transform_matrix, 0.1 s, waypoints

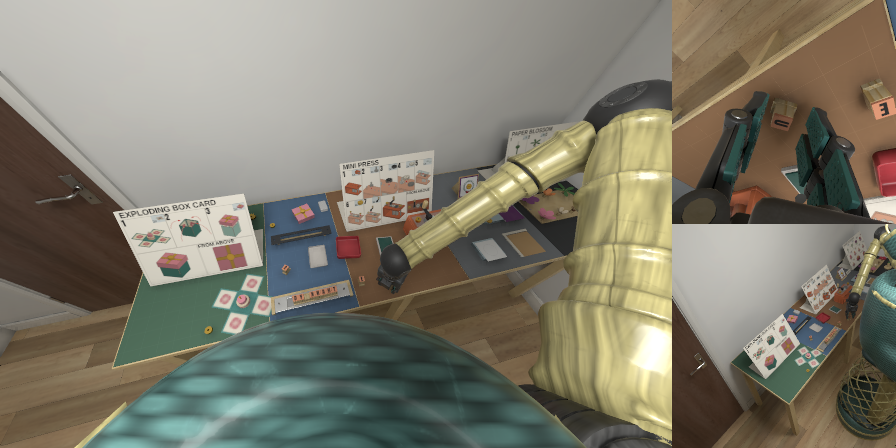R 464 -182 71, 17 -12 -98, 58 81 0, 40. Base. Camera 126 1 819, 62 1 -78, 2 -100 0
matrix: -0.796 0.581 0.171 0.464 0.568 0.814 -0.123 -0.182 -0.211 -0.001 -0.978 0.071; gripper: 0.040
base: 0.000 0.000 0.000

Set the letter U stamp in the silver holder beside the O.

matrix: -0.795 0.582 0.170 0.463 0.568 0.813 -0.124 -0.183 -0.210 -0.002 -0.978 0.048; gripper: 0.037
